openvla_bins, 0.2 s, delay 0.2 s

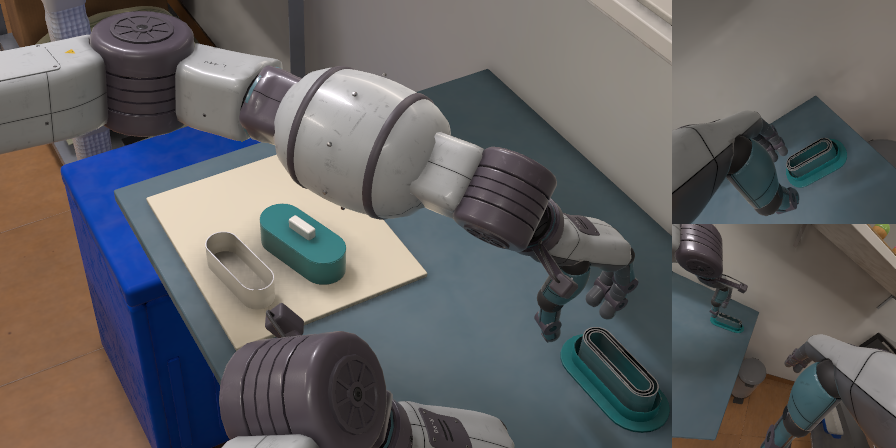R 89 243 865, 0 73 69, 98 -13 14, 119, tips 21 -14 152, 30 130 154, 6 130 155. L 283 106 1231, 2 72 69, -86 36 -35, 57, tips 21 -20 153, 30 -97 155, 6 -96 154. Base. Camera 1025, 0 -73 -69

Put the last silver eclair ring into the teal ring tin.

128 128 128 128 128 128 255 128 128 128 128 128 128 128 128 128 93 120 137 129 127 126 121 128 128 128 128 128 128 128 128 128 128 128 128
